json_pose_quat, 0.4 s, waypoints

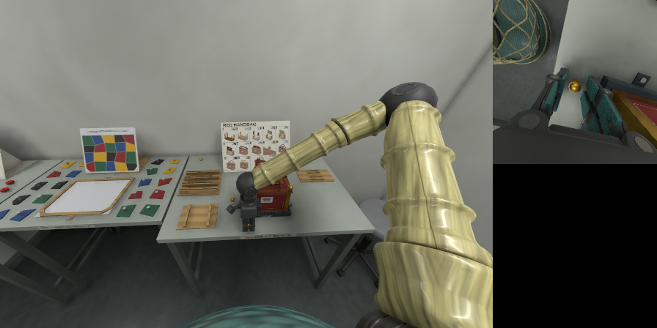R 535 -139 23, 0 0 -100, 98 -20 0, 34. Base. Camera 134 -23 649, 78 -21 -59, -26 -97 0
{"arm": {"position": [0.535, -0.139, 0.023], "rotation": [0.000, -0.775, -0.632, 0.002], "gripper": 0.034}, "base": [0.000, 0.000, 0.000]}

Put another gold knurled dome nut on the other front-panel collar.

{"arm": {"position": [0.535, -0.140, 0.019], "rotation": [0.000, -0.775, -0.632, 0.001]}}
